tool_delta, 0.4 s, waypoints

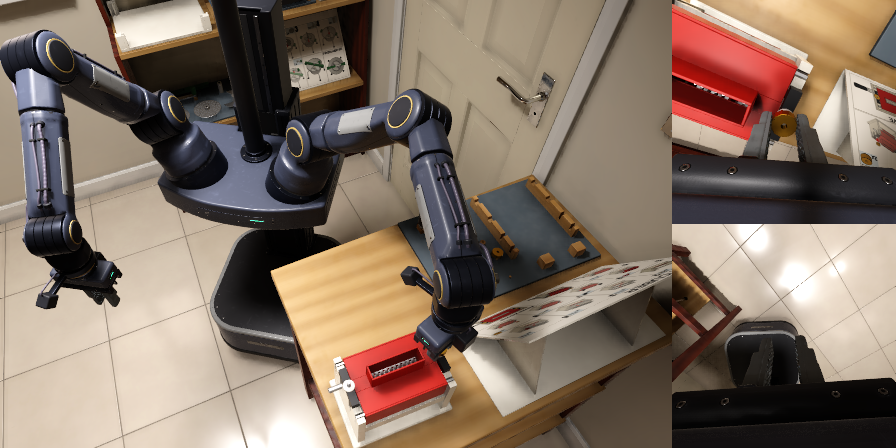R -504 857 485, 0 100 0, -99 0 16, 24. L 163 800 345, -1 100 0, 77 1 63, 25. Base. Camera 969, -2 79 62, 100 3 0

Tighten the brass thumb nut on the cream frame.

R500500500 L500501499500500507515 B500500500
